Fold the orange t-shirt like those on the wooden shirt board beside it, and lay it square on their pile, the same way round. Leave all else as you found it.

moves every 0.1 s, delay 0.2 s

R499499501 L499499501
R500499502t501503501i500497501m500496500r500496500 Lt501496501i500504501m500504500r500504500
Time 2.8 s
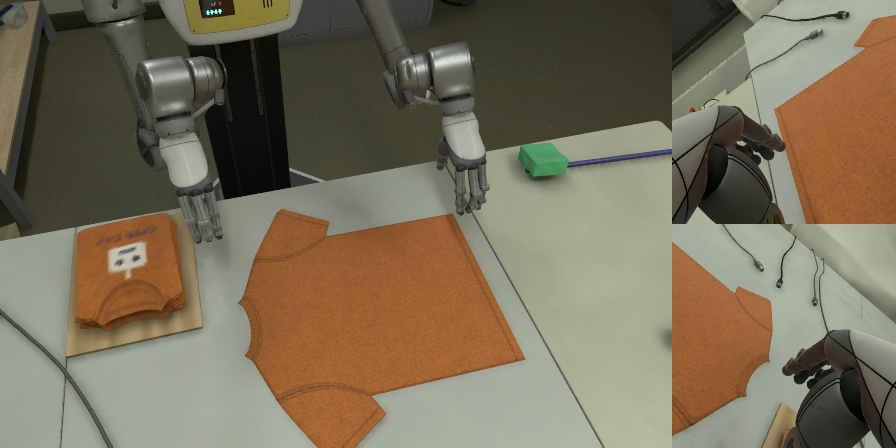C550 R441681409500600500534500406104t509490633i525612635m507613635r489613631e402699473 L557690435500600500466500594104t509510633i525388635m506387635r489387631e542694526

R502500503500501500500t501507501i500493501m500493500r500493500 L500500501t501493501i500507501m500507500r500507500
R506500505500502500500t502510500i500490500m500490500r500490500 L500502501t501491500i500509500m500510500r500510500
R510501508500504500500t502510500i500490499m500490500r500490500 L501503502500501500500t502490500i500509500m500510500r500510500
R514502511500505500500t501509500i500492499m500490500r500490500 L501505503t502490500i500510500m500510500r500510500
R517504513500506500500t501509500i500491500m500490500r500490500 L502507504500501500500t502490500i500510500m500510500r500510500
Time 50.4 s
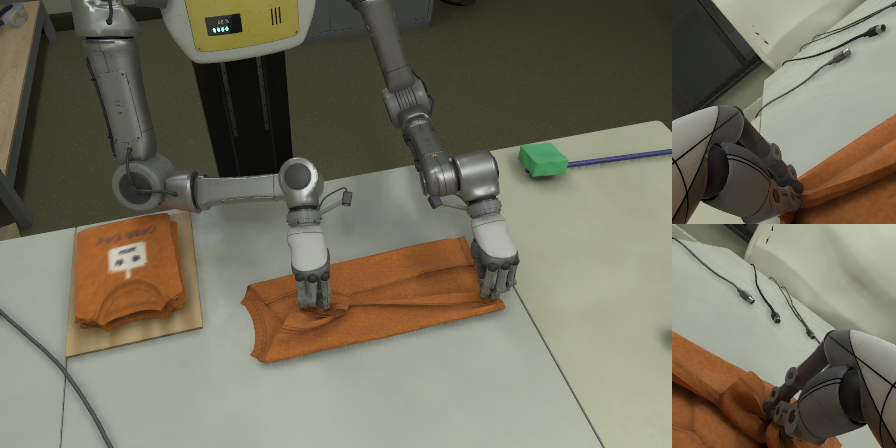C550 R493714381504594467512467406000t519555631i528558637m505543630r489550631e402692437 L574717391509594468475533591000t517457635i525447635m509445637r489449632e541697511

R502477485505493501500t503529482 L501490494505500501500t506457476
R504478480505493501500t503529482 L501491491506500501500t506457476
R506480475505492501500t503528482 L502492489506500501500t506457476
R506484471505492501500t503528482 L503492487505500501500t506457476
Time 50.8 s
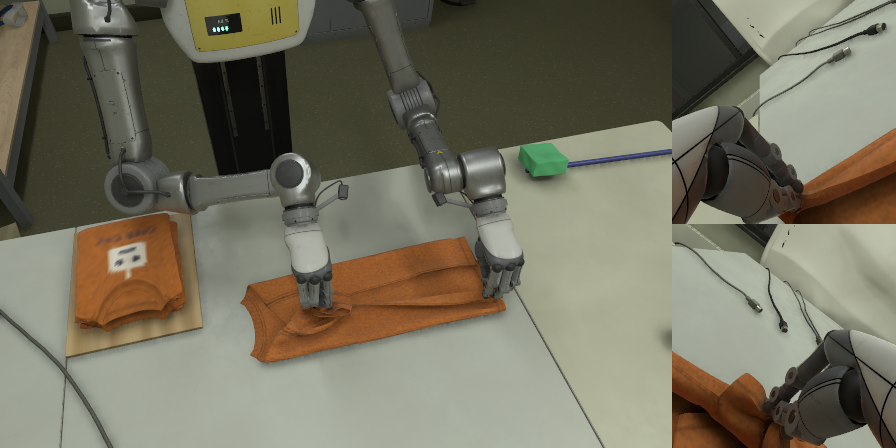C550 R494706376506597475521474406000t519555631i529558637m505543630r489550631e402688431 L575714389507596474474527593000t517457635i525446635m509445637r489449632e543695507

R506487469505492501500t503528482e504479474 L503494486505500501500t506457476
R507491467504493501500t503528482e505478475 L503496486505500501500t506457476
R508496465504493501500t503528482 L503499486505500501500t506457476
R507501465504493501500t503528483 L503500485505500501500t506457476
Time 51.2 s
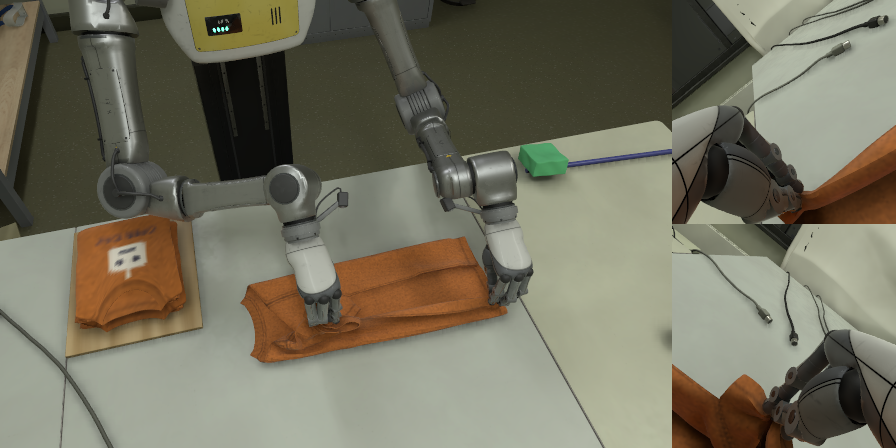C550 R497700364506598482532481407000t520555631i529558637m505543630r489550631e404681422 L576712383505598482474519595000t517457635i525446635m509445637r489449632e547691499

R507505468504493501500t503527483 L503502486504500501500t506457476
R506507472504494501500t503527483 L502502488503500501500t506457476
R505507478503495501500t503527483 L502503492503500501500t506457476
R503506485501496500500t499500500i495491496m501509504r500505500 L501502494t506457477
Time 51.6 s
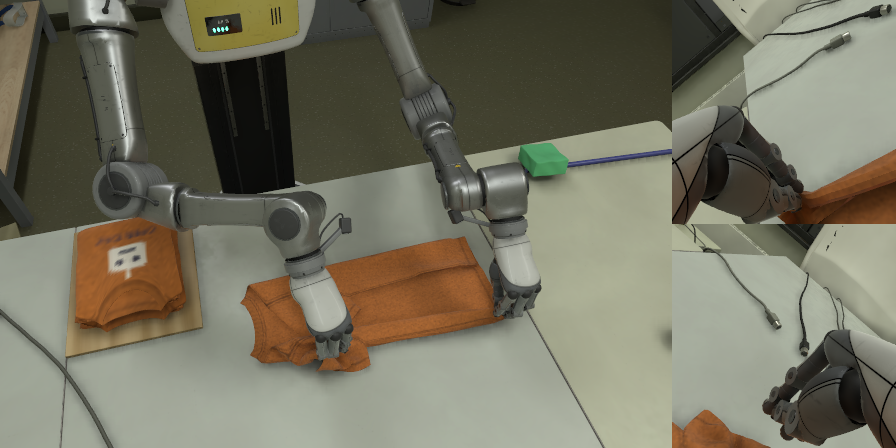C550 R501701351505599489541488410000t520556631i529557637m505543629r489550631e407673414 L578713378503599489473512596000t517457635i525446635m509445637r489449632e549687491

R501505491500497500500t499500500 L500501497501500500500t506457477
R499502496500499500500t501514493i494484493m501504502 L499500499t506457476
R499500500t502520489i494480491m500498499 Lt506457476
R498497504499501499500t503513493i495484494m500499500 L499498502t506457476
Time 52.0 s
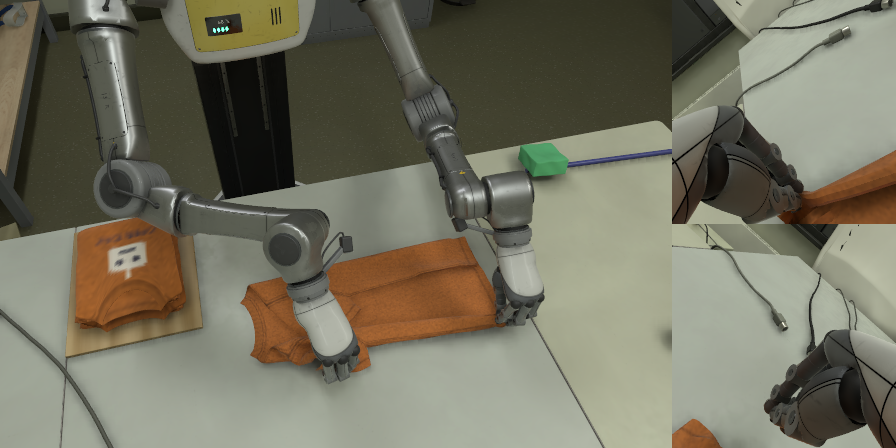C550 R503704345504600492546491412000t519553632i527559637m506549632r489554631e410669411 L579714375502600491473509596000t517456635i525446635m509445637r489449632e550685487

R497495508499502499500t501505497i497488496m500502501 L498496504499500499500t506457476
R496495512498503499500t499497500i499492498m501505503 L498495506498500499500t506457476
R496493515498503499500t499493501i498496499m501506503 L497496507498500499500t506457476
R494494519497504499500t499494501e493508505 L497495508497500499500t506457476
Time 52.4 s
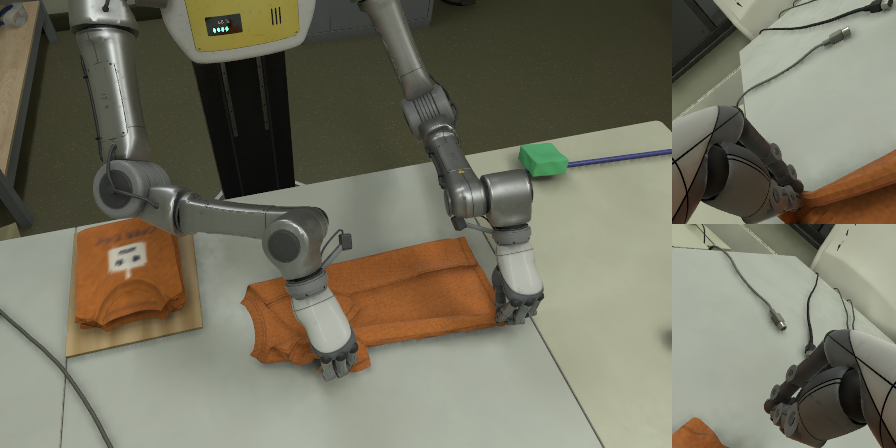C550 R502703346504600491545490411000t519554631i527559637m506548632r489555631e409670411 L578714376503600491473510596000t517456635i525446635m509445637r489449632e550685487

R493494522497504499500i499496499 L497496510497500499500t506457476
R493495525497505499500 L497496512496500499500t506457476
R493497527496506498500t499496500i499497499 L496497513496500499500t506457476
R493500528496506498500m500505503 L496498512495500499500t506457476
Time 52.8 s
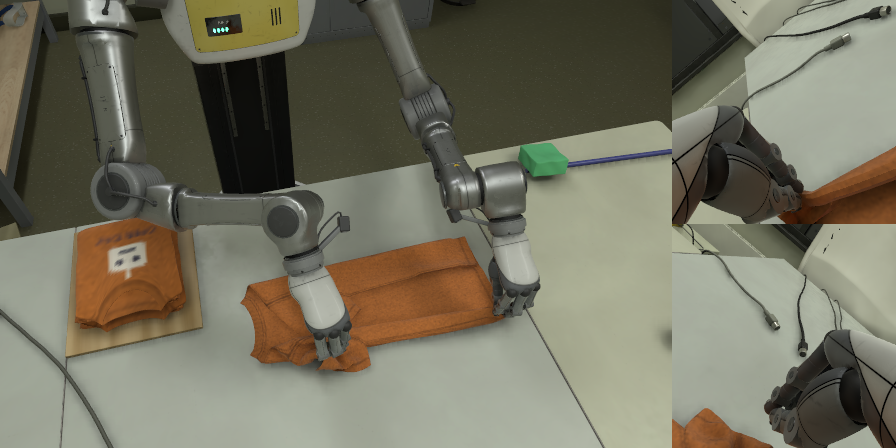C550 R500701353506599487540486409000t519550631i527558637m506548632r489555631e406673414 L578712378504599487474514595000t517456635i525446635m509445637r489449632e549688492

R493503528496506499500t499496501i500498500m500506503 L496500512496500499500t506457476
R493505526496506499500 L496501512496500499500t506457476
R493507525496506499500 L496502512496500499500t506457476
R494509524496505499500m500504502e497511515 L496502511495500499500t506457476
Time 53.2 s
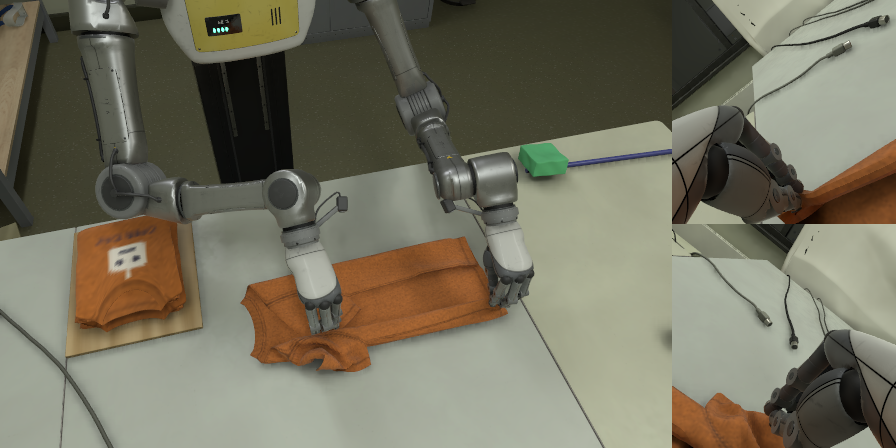C550 R497701365507598480531479407000t519548631i527557637m506549633r489555631e404680421 L576712384506598480474521594000t517456635i525446635m509445637r489449632e547691498

R494511522496506500500i499499500 L496502510495500499500t506457476
R494512520496506500500 L497505510496500499500t506457476
R495514518496506499500 L497506509496500499500t506457476
R496515515495505499500 L497505507495500499500t506457476
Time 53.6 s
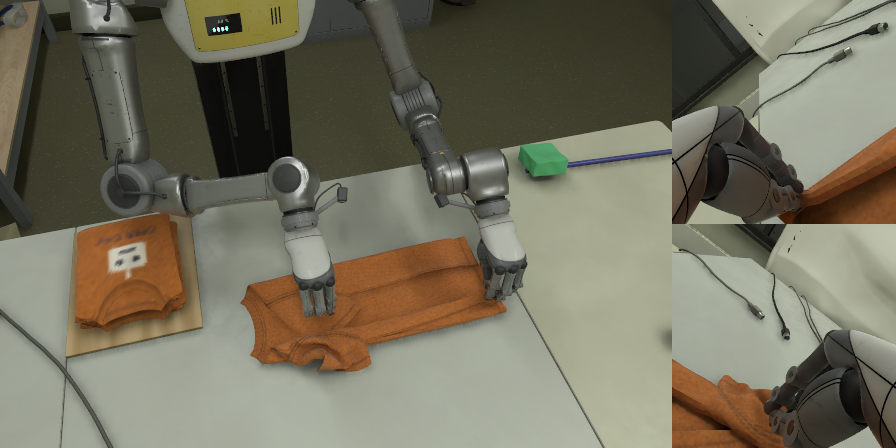C550 R495704373507596474524473407000t518548631i527557637m506551634r489555631e402686428 L575713387507596474474527593000t517456635i525446635m509445637r489449632e544694505

R497516513496505499500 L498506506495500499500t506457476
R498515510496505500500 L498506505496500499500t506457476
R498514507497505500500 L498505504497500499500t506457477
R498512504497504500500 L499504502497500499500t506457476
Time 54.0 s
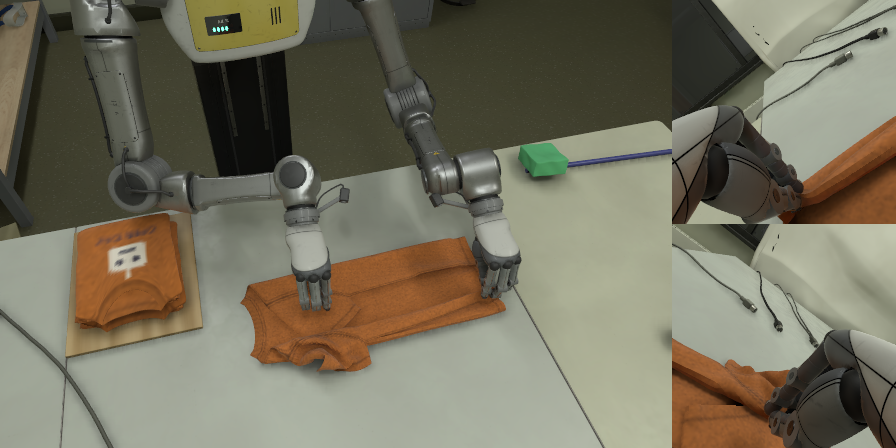C550 R493711379506594467515467407000t518547631i527557637m506553635r489555631e401690435 L574716390509594468475533591000t517456635i525446635m509445637r489449632e541696511

R498510503498503499500i499498499 L499503501t506457476
R499507502498502499500t500499500 L499502501498500499500t506457476
R499504501e501499498 L499501501t506457477
R499502500 Lt506457477
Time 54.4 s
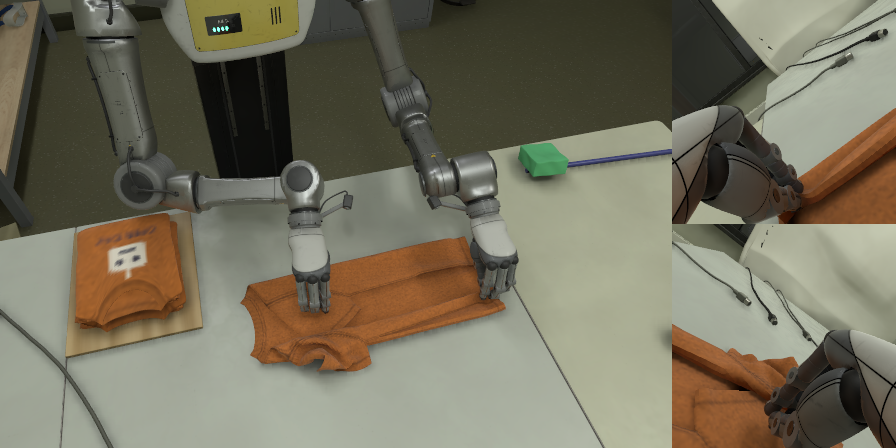C550 R493716381504593464510463407000t518547631i526556636m506553635r489555631e402692439 L574718391509593465475537590000t517456635i525446635m509445637r489449632e539698513

Lt506457476
Lt506457476
R499499501500501500500i500498500 Lt506457476
Rt500500501 Lt506457476
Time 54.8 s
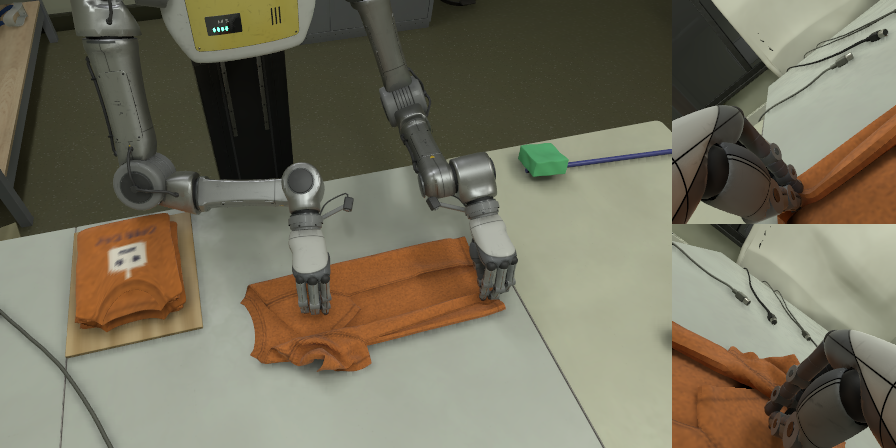C550 R493717381504593463509462408000t518546631i526557636m506554635r489555631e402692438 L574718391510593464475537589000t517456635i525446635m509445637r489449632e539698513

Lt506457476
R499498500500499500500t500499501i499500500m500502500r500502501 Lt506457476
R499496499501499500500t498489502i500509502m501510501r500511501 Lt506457476
R500492498502498500500t496477501i500520501m501524503r500519501 Lt506457476
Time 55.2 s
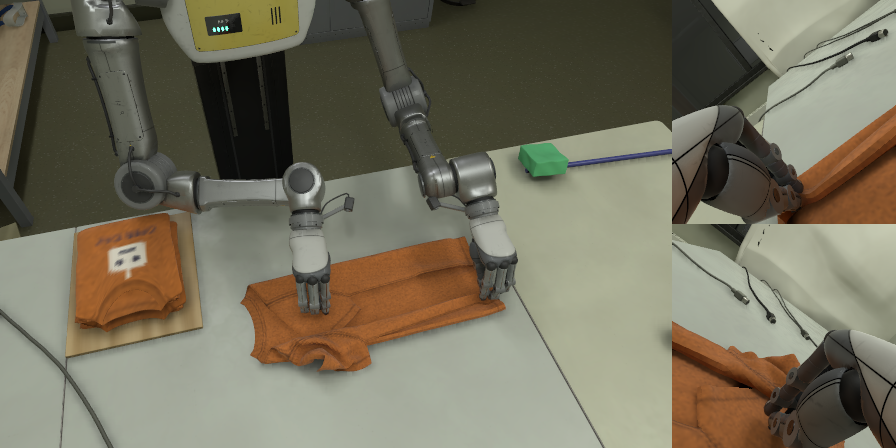C550 R493717381504593463509463408000t518546632i527556636m506554635r489555631e403692438 L574718391510593464475537589000t517456635i525446635m509445637r489449632e539698513

R501488496503497501500t496476500i500522500m500524500r500521500 Lt506457476
R501484493504496501500i499518500m500514499r500513499 Lt506457476
R501482490505494500500t499493500i499508498m500505498r500508499 Lt506457476
R501484488506493500500t500498501 Lt506457476
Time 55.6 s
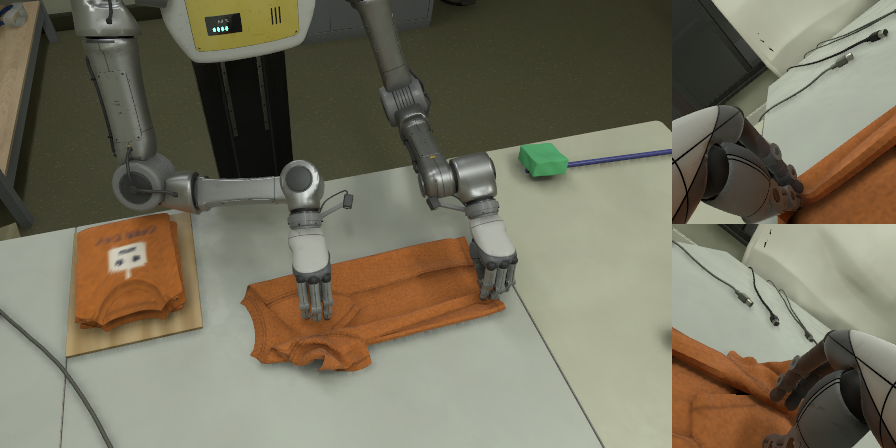C550 R493714379504594466512466407038t514523633i526577637m506578636r489576632e403691437 L574718391510593464475537589000t517456635i525446635m509445637r489449632e539698513

R501488487507493501500t500500501i500499499m500501500 Lt506457476
R502491486507493502500 Lt506457476
R503493485507492502500t500501500i500499499 Lt506457476
R503494484507491502500t500501500e499485479 Lt506457476
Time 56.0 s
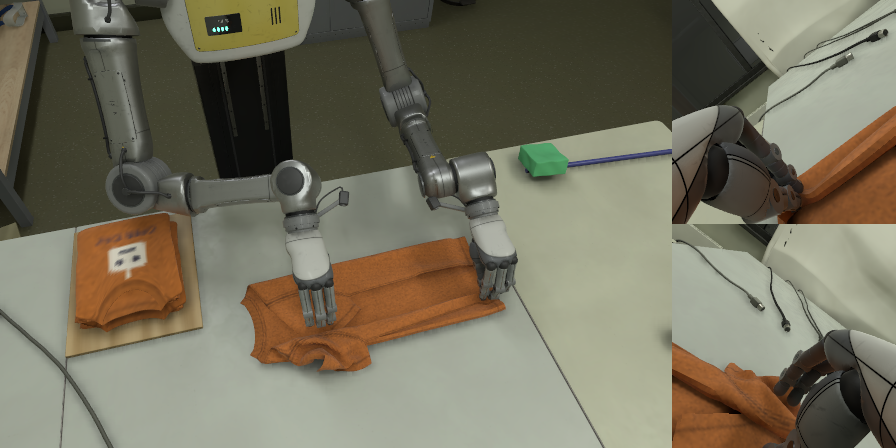C550 R494709375506596474520473406045t513519634i525582636m507580635r489581631e402688432 L574718391510593464475537589000t517456635i525446635m509445637r489449632e539698513

R502495482507491502500 Lt506457476
R502495480507492502500 Lt506457476
R502496480507492502500 Lt506457476
R503497480506492502500 L499499501t506457476
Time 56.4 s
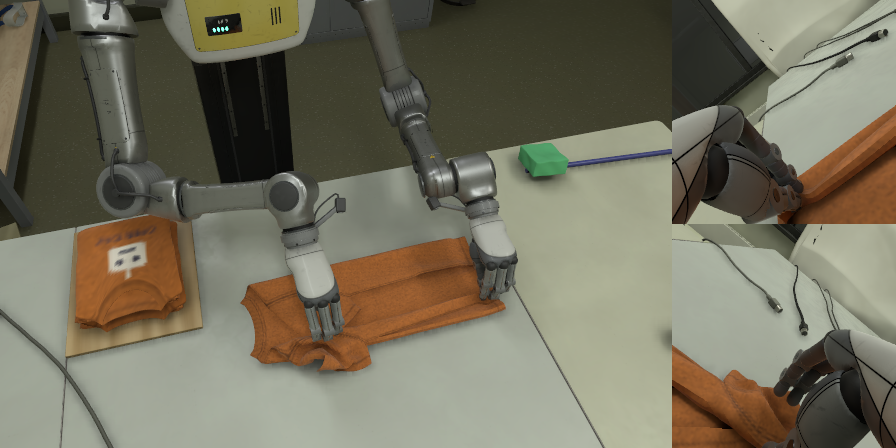C550 R496707368504599486534485407044t514521634i525580635m507581635r489581631e402683424 L574718391510593464475537589000t517456635i525446635m509445637r489449632e539698513

R502497482505493501500 Lt506457476
R502498486504495501500 Lt506457476
R500498491503496501500 Lt506457476
R500498495 Lt506457476
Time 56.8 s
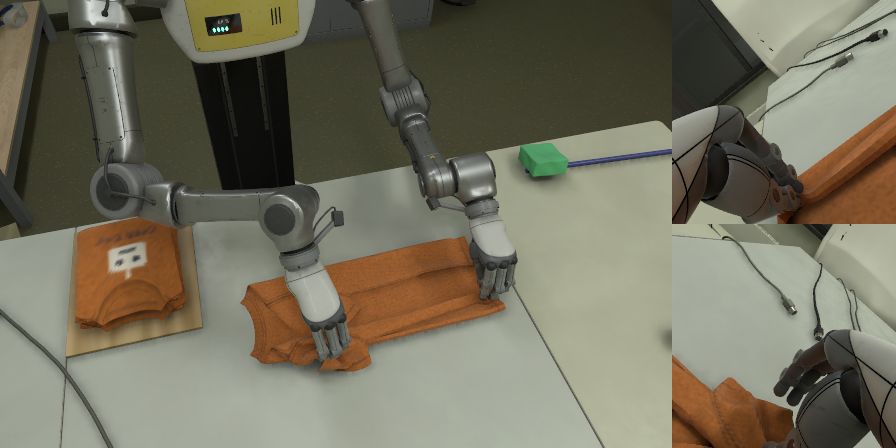C550 R498707360502600495544494410044t514521634i525580635m507581635r489581631e404677417 L574718391510593464475537589000t517456635i525446635m509445637r489449632e539698514

Lt506457476
Lt506457476
Lt506457476
Lt506457476
R499499500 Lt506457476
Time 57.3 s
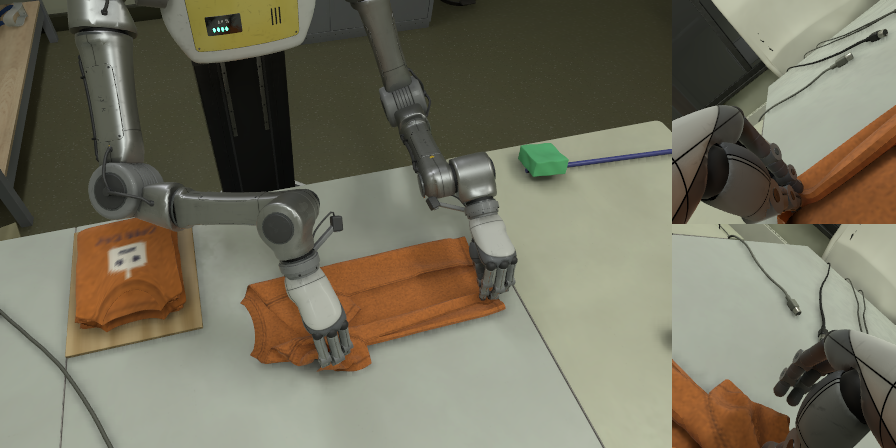C550 R498706358502600497546496411044t514521634i525580635m507581635r489581631e404675415 L574718391510593464475537589000t517456635i525446635m509445637r489449632e539698514

R499499498500501500500 Lt506457476
R499499495500502500500 Lt506457476
R500499493500503500500 Lt506457476
R500500491500505500500 Lt506457476
R499500491500506500500 Lt506457476
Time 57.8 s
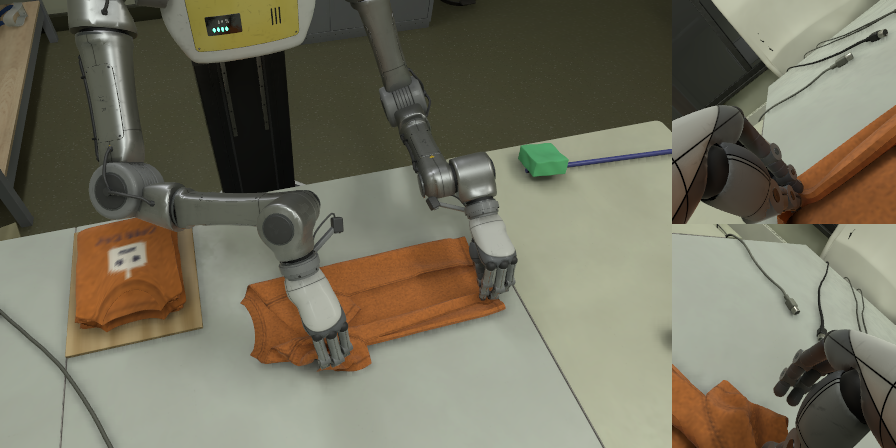C550 R498706357501600497545497411044t514521634i525580635m507581635r489581631e405674415 L574718391510593464475537589000t517456635i525446635m509445637r489449632e539698514

R498501491500506500500 Lt506457476
R498504493499505499500 Lt506457476
R498508496499504500500 Lt506457476
R498512499500503500500 Lt506457476
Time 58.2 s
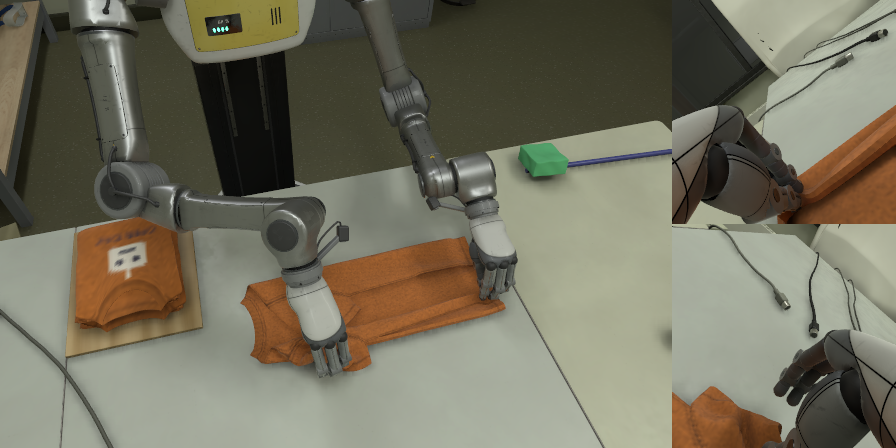C550 R498707353501600497538497408044t514521634i525580635m507581635r489581631e408673414 L574718391510593464475537589000t517456635i525446635m509445637r489449632e539698514

R499514500500502500500 Lt506457476
R499514500 Lt506457476
R499511500e500501501 Lt506457476
R499507501e500500499 Lt506457476
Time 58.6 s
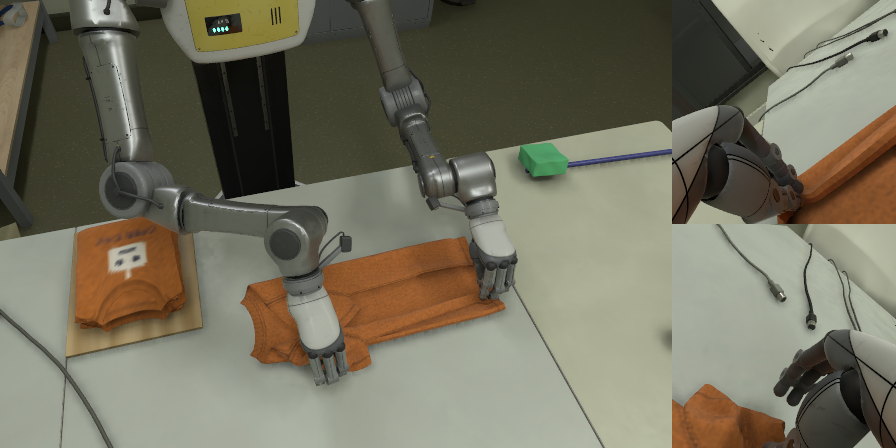C550 R498711352501600497534497406044t514521634i525580635m507581635r489581631e409675416 L574718391510593464475537589000t517456635i525446635m509445637r489449632e539698514

R499504501 Lt506457476
Lt506457476
Lt506457476
Lt506457476
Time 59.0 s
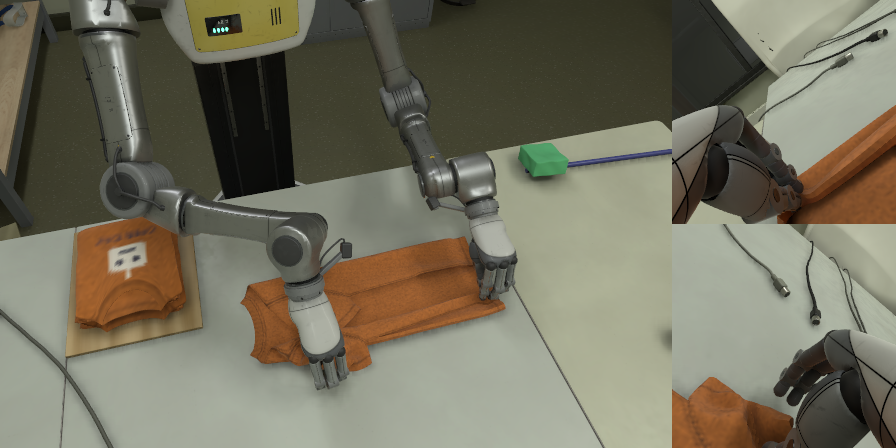C550 R498716352501600497534496406044t514521634i525580635m507581635r489581631e409675416 L574718391510593464475537589000t517456635i525446635m509445637r489449632e539698514

Lt506457476
Rt500503500i500498500m500497500r500497500 Lt506457476
R498499502t501504500i500496500m500495500r500495500 Lt506457476
Rt501504500m500495500r500495500 Lt506457476
R498500502t501504500i500496500m500495500r500495500 Lt506457476
R499500503i500497500m500495500r500495500 Lt506457476
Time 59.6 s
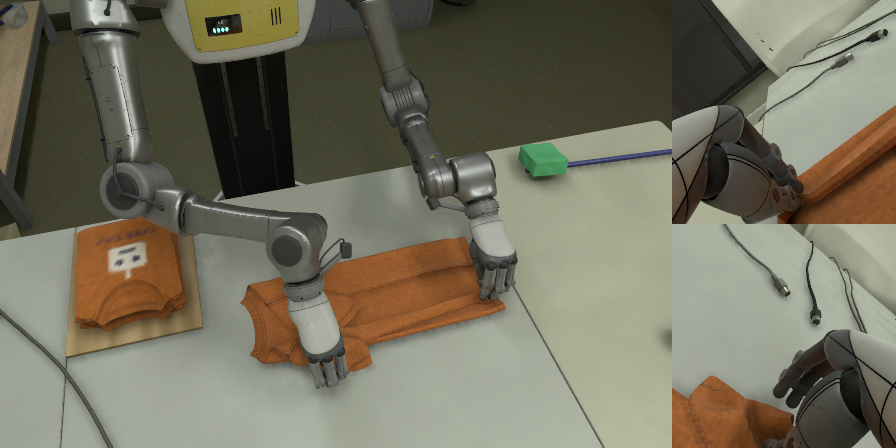C550 R498716352501600497534496406039t514523634i525578635m507578635r489579631e409676417 L574718391510593464475537589000t517456635i525446635m509445637r489449632e539698514

R499500503t500503500i500497500m500495500r500495500 Lt506457476
R499499503t500503500i500497500m500495500r500495500 Lt506457476
R498499503t501503500i500497500m500495500r500495500 Lt506457476
Rt501504500i500497500m500495500r500495500 Lt506457476
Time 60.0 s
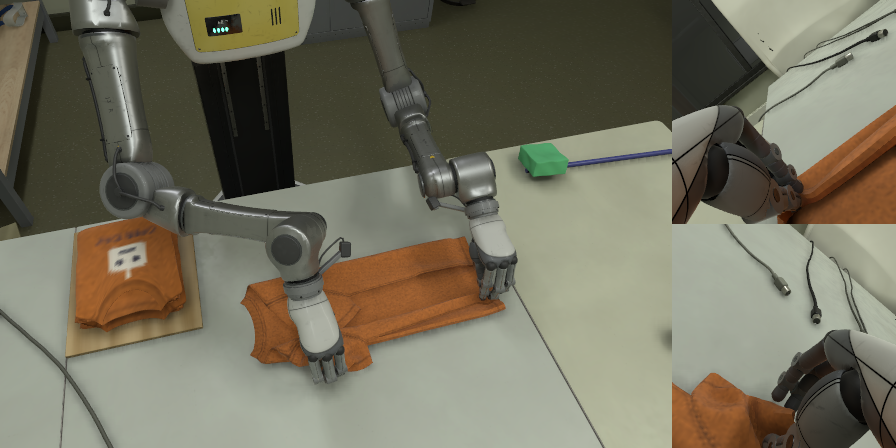C550 R497716353501600497534496406028t515527634i525574635m507571635r489571631e408676417 L574718391510593464475537589000t517456635i525446635m509445637r489449632e539698514

R498500502i500497500m500495500r500495500 Lt506457476
R499500503t501504501i500497501m500495500r500495500 Lt506457476
R499500503i500497501m500495500r500495500 Lt506457476
R499499503t501505500i500495500m500495500r500495500 Lt506457476
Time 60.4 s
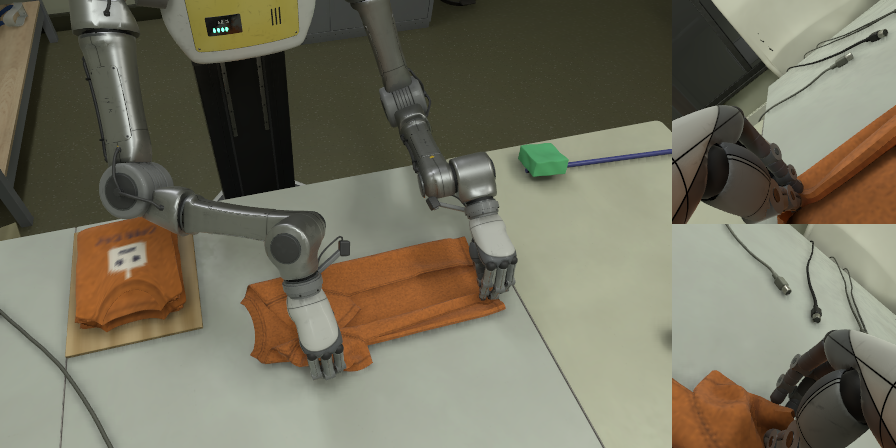C550 R497716354501600497534496406019t515531634i525570635m507564635r489565631e408676417 L574718391510593464475537589000t517456635i525446635m509445637r489449632e539698514

R498499502t501506500i500493500m500495500r500495500 Lt506457476
R498499502t501506500i500494500m500494500r500495500 Lt506457476
Rt501505500i500494500m500494500r500495500 Lt506457476
Rt501506500i499493500m500494500r500495500 Lt506457476
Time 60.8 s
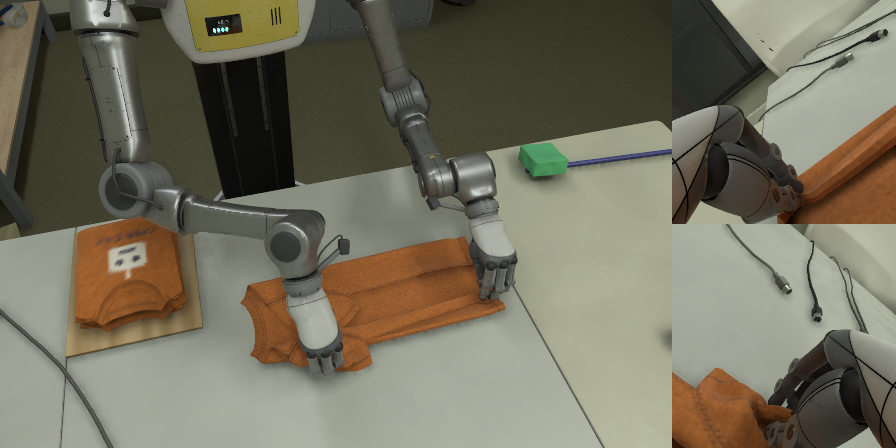C550 R497716354501600497534496406007t516537635i525563636m507558636r489558631e407677418 L574718391510593464475537589000t517456635i525446635m509445637r489449632e539698514

Rt501507499i499493499m500495499r500495500 Lt506457476
Rt501507499i500492498 Lt506457476
Rt501509497i499495498m499495497 Lt506457476
Rt502516495i498493497m499493496 Lt506457476
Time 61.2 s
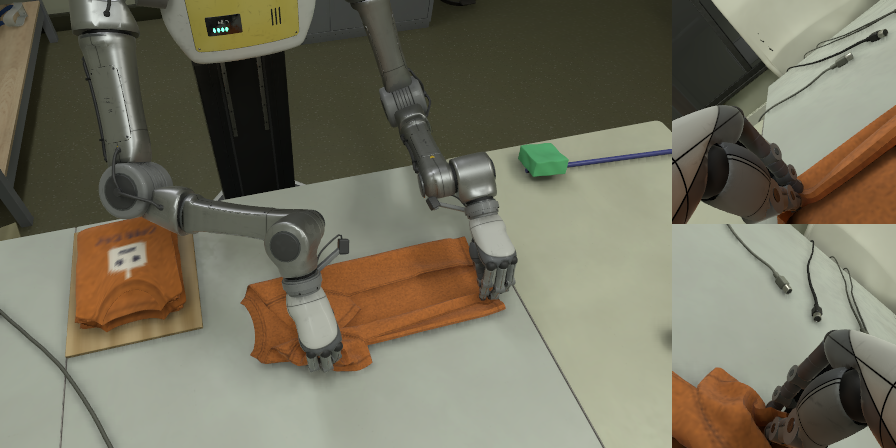C550 R497716355501600497534496406002t516538636i525558636m507555637r489553632e407677418 L574718391510593464475537589000t517456635i525446635m509445637r489449632e539698514

Rt503522492i497490496m499491495 Lt506457476
Rt503523492 Lt506457476
Rt503523492i498490496 Lt506457476
Rt503523492 Lt506457476
Rt503523492 Lt506457476
R499498501t503523492 L499498500t506457476
R499496500t503523492 L499497500501500500500t506457476
R499493499t503523492 L500496499t506457476
R499491499499499499500t503523492 L500495498502500501500t506457476
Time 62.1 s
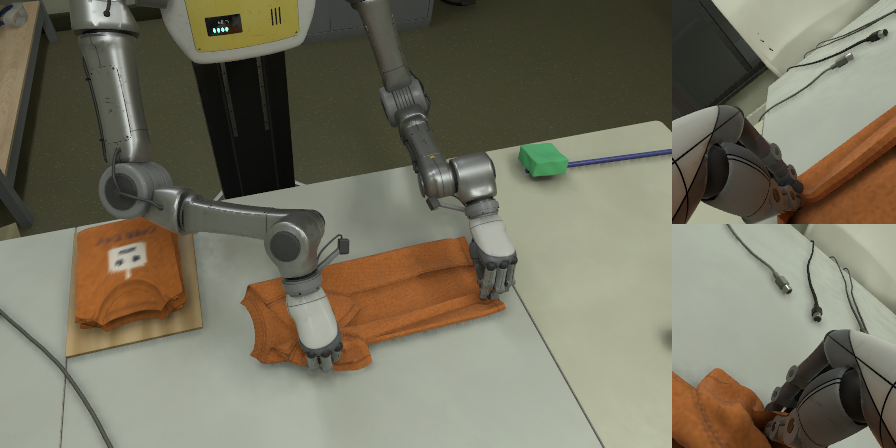C550 R497716355501600497534496406000t517539635i525555635m507555637r489551631e407677418 L574718391510593464475537589000t517456635i525446635m509445637r489449632e539698513

R499489498499498499500t503523492 L500494497503500501500t506457476
R499488497499498500500t503523492 L500492497504500501500t506457476
R499486496500498500500t503523492 L500492496504500501500t506457476
R499486496500498500500t503523492 L500494496504500501500t506457476
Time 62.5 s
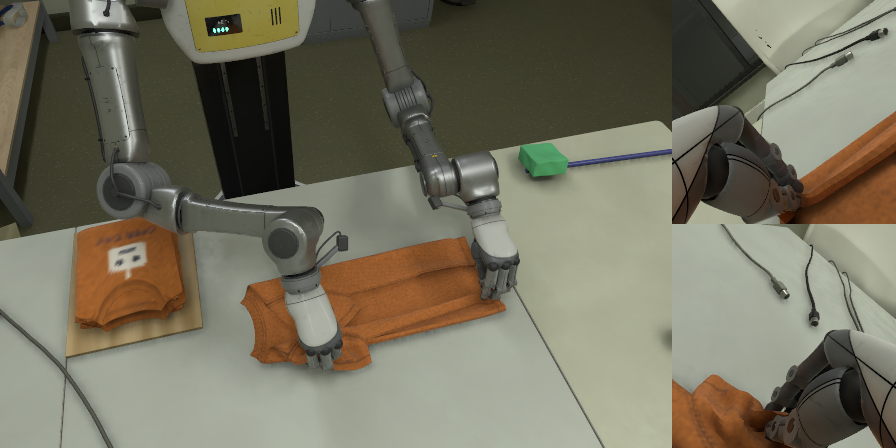C550 R497713354502600496535495407000t517539635i525555635m507555637r489551631e407676417 L575717390509594467475535590000t517456635i525446635m509445637r489449632e541697512

R499486496499497500500t503523492 L501494495504500500500t506457476
R500487495t503523492 L501495495504500500500t506457476
R500486494499498499500t503523492 L501496495503500501500t506457476
R500487494t503523492 L500497494503500501500t506457476
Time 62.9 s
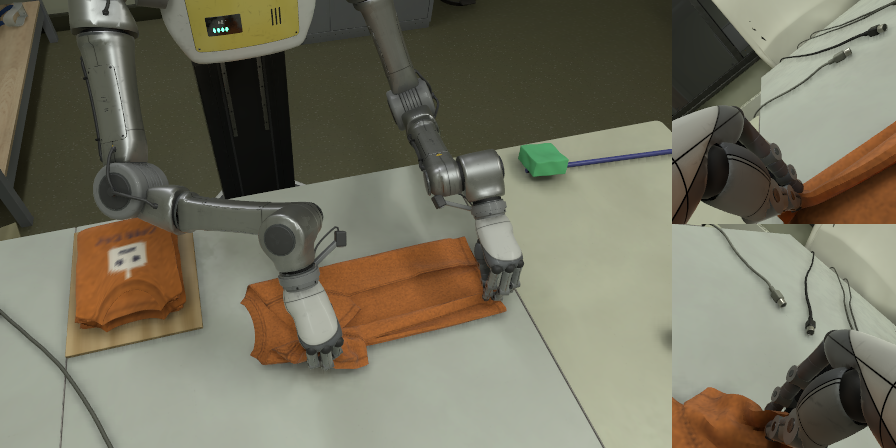C550 R497709352502600496538495407000t517539635i525555635m507555637r489551631e406674415 L575715388508595471474530592000t517456635i525446635m509445637r489449632e543695507

R500487494499499499500t503523492 L501496494503500501500t506457476
R500487493499499499500t503523492 L501496494503500501500t506457476
R500487492499498500500t503522492e501489491 L501497493503500500500t506457476
R500488491499498500500t503522492 L500498493503500500500t506457476
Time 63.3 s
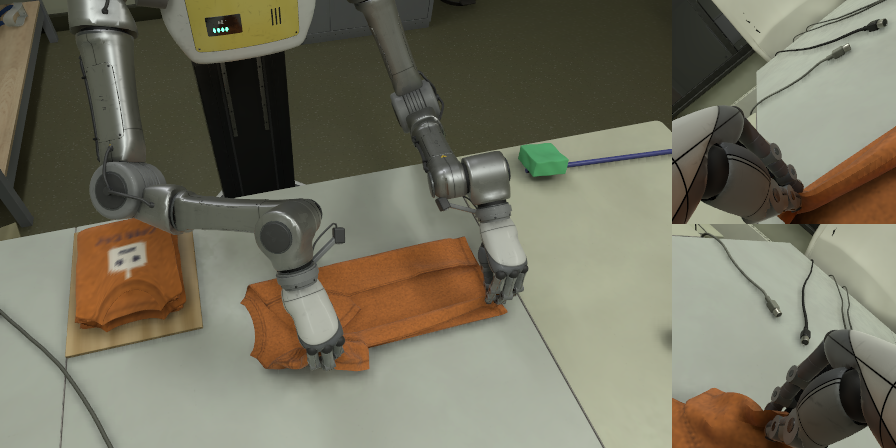C550 R497703349503600494540493409000t517539635i525555635m507556637r489551631e407672413 L576714386506597477474524593000t517456635i525446635m509445637r489449632e545693503

R500489491t503522492 L501497493503500501500t506457476
R500490492499499499500t503523492 L501497494502500501500t506457476
R501490494t503523492 L501497494502500500500t506457476
R500493496t503522492 L500499496t506457476
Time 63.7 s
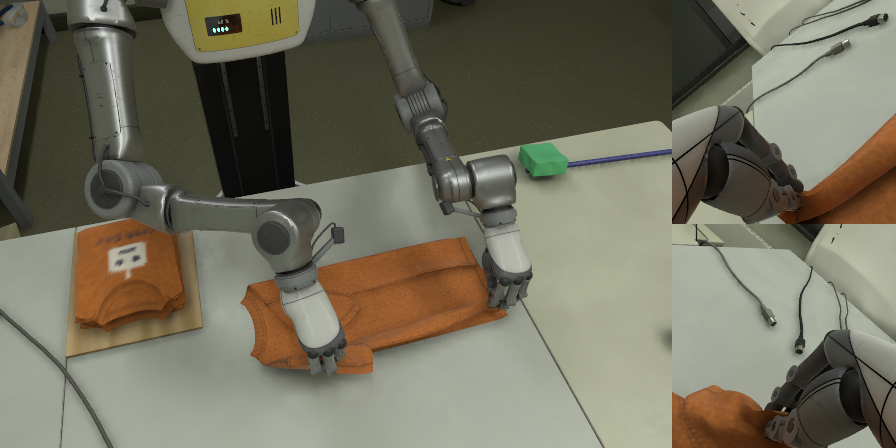C550 R498699345503600493542492410000t517539635i525555635m507555637r489551631e407668410 L576713383505598481474520594000t517456635i525446635m509445637r489449632e547691499

R500495497t503522492 L500499498501500500500t506457476
Rt503522492 L500499499t506457476
R499498500t503523492 Lt506457476
Rt503523492 Lt506457476
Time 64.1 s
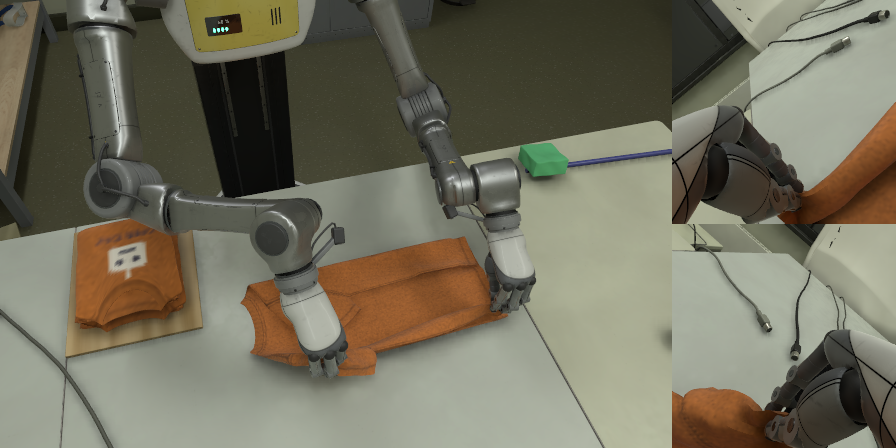C550 R498696343504600492543492410000t517539635i525555635m507556637r489551631e407666408 L577713381505598483474518595000t517456635i525446635m509445637r489449632e548690496

Rt503522492 Lt506457476
Rt503522492 Lt506457476
Rt503522492 Lt506457476
Rt503523492 Lt506457476
Rt503523492 Lt506457476
Rt503522492 Lt506457476
Rt503522492 Lt506457476
Rt503522492 Lt506457476
R498499502t503523492 Lt506457476
R498499503499500500500t503523492 L499498502t506457476
R497499506498501499500t503522492 L498498503t506457476
R495499509498501499500t503522492 L498499504499500500500t506457476
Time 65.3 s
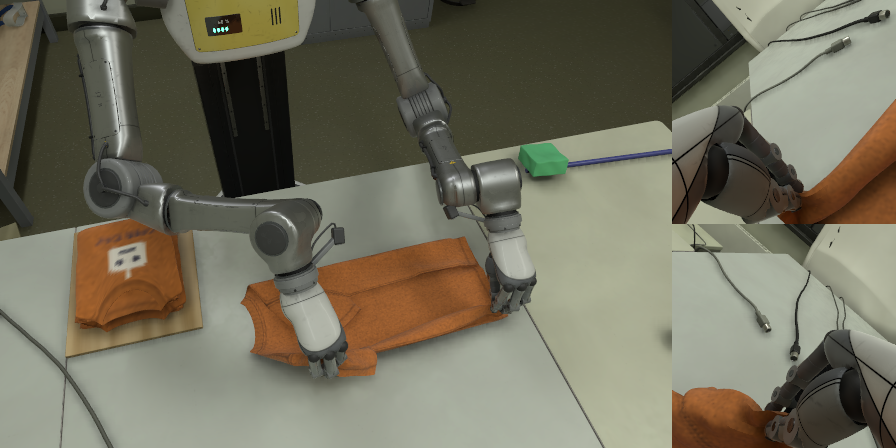C550 R498696343504600492543491410000t517539635i525555635m507556637r489551631e407666408 L577713381505598483474518595000t517456635i525446635m509445637r489449632e548690495

R494500512498502499500t503522492 L498499504t506457476
R493500514497503499500t503523492 L498499505498500499500t506457476
R492501517496503499500t503523492 L498499506498500499500t506457476
R491502519496504498500t503522492 L498500507498500499500t506457476
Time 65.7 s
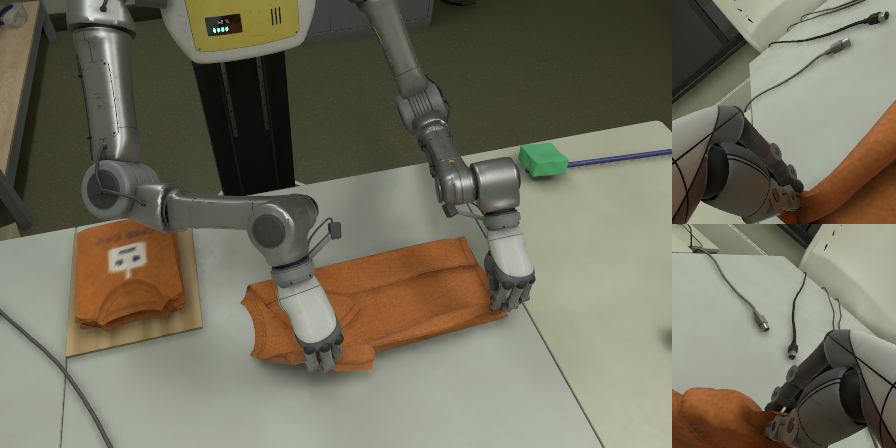C550 R497696346505599490541489409000t517539635i525555635m507556637r489551631e405669410 L577713382505598482474518595000t517456635i525446635m509445637r489449632e548690497

R491502520496504498500t503522492 L498500507498500499500t506457476
R492502521496504498500t503522492e491512511 L497500507497500499500t506457476
R492503521495504499500t503522492 L497500506497500500500t506457476
R492504521495504499500t503522492 L498500506498500500500t506457476
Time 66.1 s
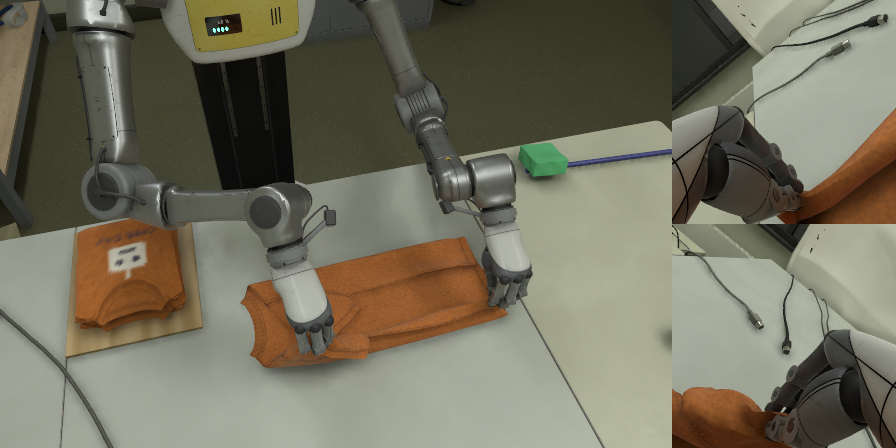C550 R494696352507599484536483408000t517539635i525555635m507556637r489551631e401675415 L576713384506598480474521594000t517456635i525446635m509445637r489449632e547692500

R493505521495504499500t503522492 L498501506498500499500t506457476
R493506521495504499500t503522492 L498501506497500499500t506457476
R493508522495504499500t503522492 L497501505497500499500t506457476
R493508521495504498500t503522492 L498500505497500499500t506457476
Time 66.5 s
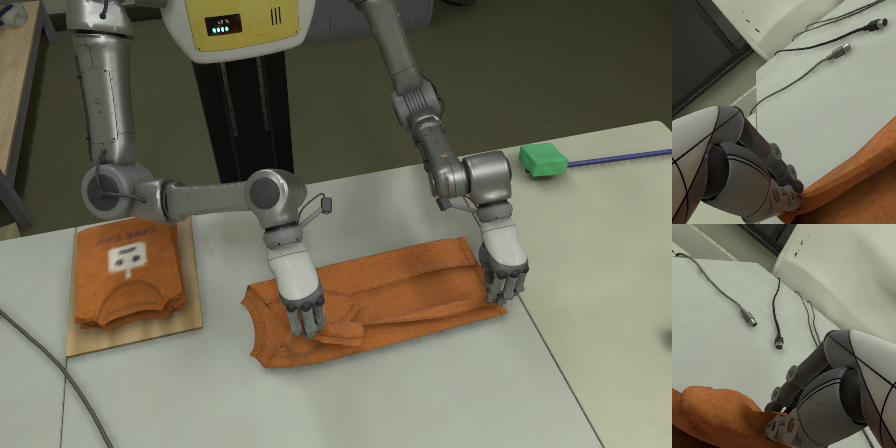C550 R491698361508597476530475408000t517539635i525555635m507556637r489551631e397681421 L576714386507597476474525593000t517456635i525446635m509445637r489449632e545694504

R494509520495504498500t503522492 L498501505497500499500t506457476
R494510519495504499500t503522492e495510514 L498502505497500499500t506457476
R495511518495504499500t503522492e495509513 L498502505497500499500t506457476
R495513517494504499500t503522492e496509514 L499502505496500499500t506457476
